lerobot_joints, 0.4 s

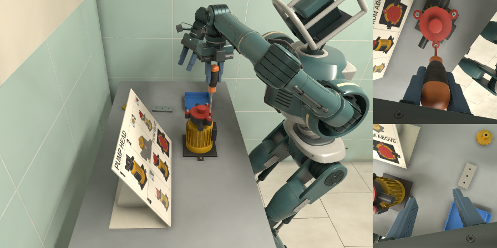R joints 98 77 -71 126 -85 89 30, 404 -286 279, 39 15 -91, 35 -94 0, 56. L joints 126 9 -91 89 -55 98 -2, 360 -24 346, -1 6 -100, -99 -11 0, 29. Torso joints 323. Base. Camera 644 824 808, -18 -78 -59, -98 20 3
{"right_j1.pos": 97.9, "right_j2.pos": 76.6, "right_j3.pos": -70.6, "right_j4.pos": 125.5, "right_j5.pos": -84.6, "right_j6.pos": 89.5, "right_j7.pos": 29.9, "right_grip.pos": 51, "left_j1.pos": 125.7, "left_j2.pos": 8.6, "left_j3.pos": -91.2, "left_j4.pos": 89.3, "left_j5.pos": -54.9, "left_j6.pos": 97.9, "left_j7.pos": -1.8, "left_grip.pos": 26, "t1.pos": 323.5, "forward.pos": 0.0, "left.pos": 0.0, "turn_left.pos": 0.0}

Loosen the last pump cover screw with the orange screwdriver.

{"right_j1.pos": 97.8, "right_j2.pos": 76.7, "right_j3.pos": -70.6, "right_j4.pos": 125.6, "right_j5.pos": -84.6, "right_j6.pos": 89.4, "right_j7.pos": 29.9, "right_grip.pos": 51, "left_j1.pos": 119.2, "left_j2.pos": 9.3, "left_j3.pos": -82.5, "left_j4.pos": 92.2, "left_j5.pos": -63.7, "left_j6.pos": 102.0, "left_j7.pos": -52.7, "left_grip.pos": 0, "t1.pos": 324.0, "forward.pos": 0.0, "left.pos": 0.0, "turn_left.pos": 0.0}
